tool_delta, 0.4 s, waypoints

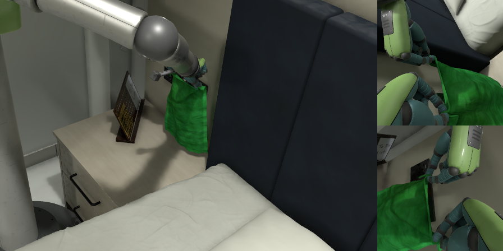R 99 771 1218, 41 89 20, -12 -17 98, 0, tips 5 49 119, 18 46 122, 7 45 63, -10 43 56, -22 42 51. L 14 773 1316, 27 89 36, -80 0 60, 0, tips 14 -38 124, 17 -53 124, 7 -45 63, -10 -43 56, -22 -42 51. Camera 1577, 6 61 79, 100 -9 0

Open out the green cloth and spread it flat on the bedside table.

R500499499500499539500t512512496i502489494m500500501r500500500l500500500 L500500500t504480491i503518492m500500501r500500500l500500499
